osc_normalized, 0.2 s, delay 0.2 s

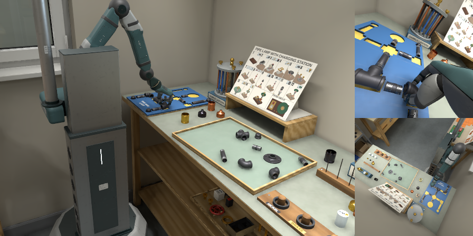R 42 -447 31, 18 -4 -98, -33 -94 -2, 12, tips 15 28 124, 15 66 125, 7 45 63. Base. Camera -1502 379 743, 78 -46 -41, -50 -87 3

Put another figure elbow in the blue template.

[0.002, 0.001, 0.002, 0.000, 0.000, 0.000, 1.00, 0.000, 0.000, 0.000, 0.000, 0.000, 0.000, 0.000, 0.000, 0.000, 0.000, 0.000, 0.000]
